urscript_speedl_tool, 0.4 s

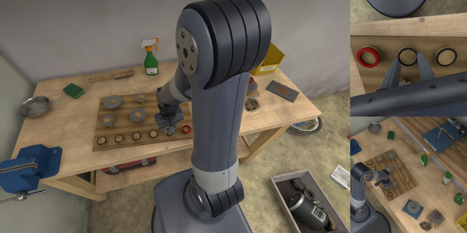R -25 621 365, -1 100 0, -90 0 -44, 35. Camera 668, 0 82 57, 100 0 0

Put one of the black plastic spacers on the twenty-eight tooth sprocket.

speedl(in_tool([0.002, -0.002, 0.023, 0.00, 0.00, 0.00]), a=5)
rq_move(175)
